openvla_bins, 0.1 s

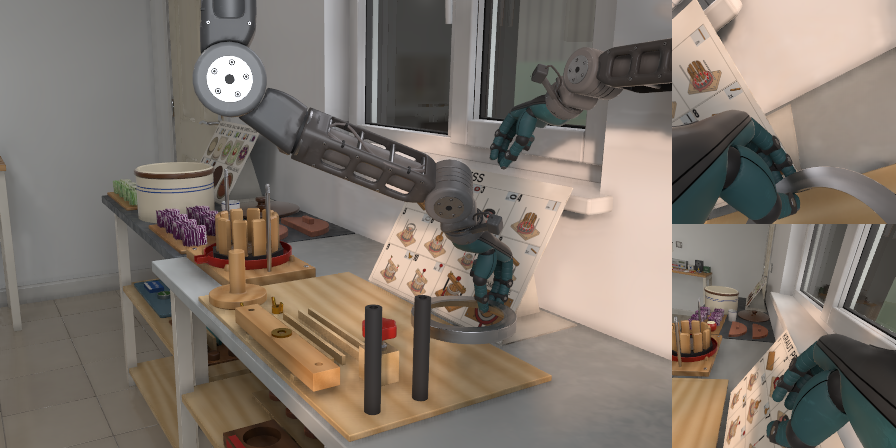R 296 -118 1198, -43 84 34, -8 -41 91, 20, tips 15 29 124, 23 64 125, 6 64 126, -10 40 66. L 251 129 1099, -1 97 22, -72 15 -68, 12, tips 15 -33 124, 24 -59 125, 6 -60 125, -10 -43 56. Base. Camera 466, 0 -97 -22

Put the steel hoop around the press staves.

128 128 128 128 128 128 53 128 128 128 128 128 128 128 128 128 128 128 128 128 127 128 128 128 128 0 128 128 128 128 128 128 128 128 128 128 128 128 128 128 128
